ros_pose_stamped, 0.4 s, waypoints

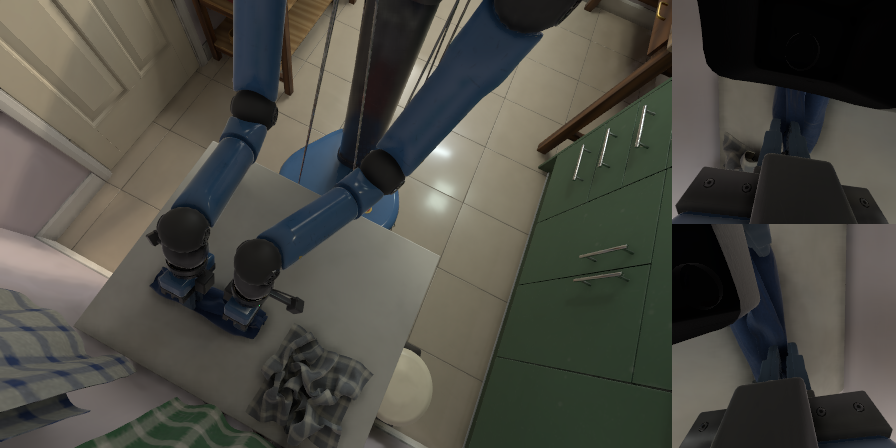R 682 -104 823, 48 3 -87, 87 0 48, 12. L 671 17 823, 48 -3 -88, -88 0 -48, 11. Base. Camera 605 140 1521, -30 -6 -95, -45 89 8
right_pose: {position: {x: 0.6816, y: -0.1035, z: 0.8228}, orientation: {x: 0.682, y: 0.687, z: 0.186, w: 0.168}}
right_gripper: {position: 0.0118}
left_pose: {position: {x: 0.6710, y: 0.0171, z: 0.8229}, orientation: {x: -0.682, y: 0.688, z: -0.184, w: 0.164}}
left_gripper: {position: 0.0113}
base: {forward: 0.0000, left: 0.0000, turn_left: 0.000}

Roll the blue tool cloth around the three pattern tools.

right_pose: {position: {x: 0.6988, y: -0.1035, z: 0.8220}, orientation: {x: 0.685, y: 0.689, z: 0.177, w: 0.158}}
left_pose: {position: {x: 0.6893, y: 0.0172, z: 0.8205}, orientation: {x: -0.685, y: 0.691, z: -0.173, w: 0.153}}
left_gripper: {position: 0.0114}
base: {forward: -0.0001, left: 0.0000, turn_left: 0.000}
